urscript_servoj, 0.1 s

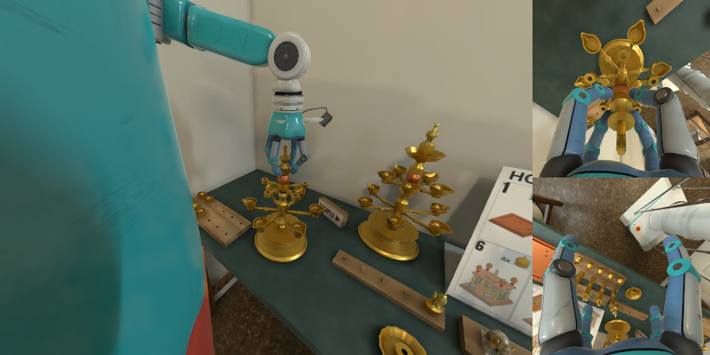R joints 64 47 -70 137 75 -94 6, 276 -150 251, 0 0 -100, -8 100 0, 126, tips 0 -73 123, 72 0 123, 0 72 123, -72 0 123. L joints 51 88 -65 123 85 -74 163, 349 389 245, 0 0 -100, 42 -91 0, 32, tips 0 23 123, 24 0 123, 0 -23 123, -23 0 123. Torso joints 560. Base. Head 60 28. Camera 121 79 422, 44 76 -47, 87 -50 0
servoj([1.1118, 0.8156, -1.2192, 2.3881, 1.3035, -1.6390, 0.0969]) # right
rq_move(0) # right
set_thumb([0.000, -0.073, 0.123]) # right
set_index([0.072, 0.000, 0.123]) # right
set_middle([0.000, 0.072, 0.123]) # right
set_ring([-0.072, 0.000, 0.123]) # right
servoj([0.8962, 1.5384, -1.1309, 2.1521, 1.4824, -1.2863, 2.8397]) # left
rq_move(189) # left
set_thumb([0.000, 0.023, 0.123]) # left
set_index([0.024, 0.000, 0.123]) # left
set_middle([0.000, -0.023, 0.123]) # left
set_ring([-0.023, 0.000, 0.123]) # left
set_torso([0.560])
set_base([0.000, 0.000, 0.0000])
set_head([1.0482, 0.4922])

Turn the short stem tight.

servoj([0.8948, 1.5429, -1.1290, 2.1541, 1.4823, -1.2780, 2.8118]) # left
rq_move(205) # left
set_thumb([0.000, 0.019, 0.123]) # left
set_index([0.020, 0.000, 0.123]) # left
set_middle([0.000, -0.019, 0.123]) # left
set_ring([-0.019, 0.000, 0.123]) # left
set_base([0.000, 0.000, 0.0002])
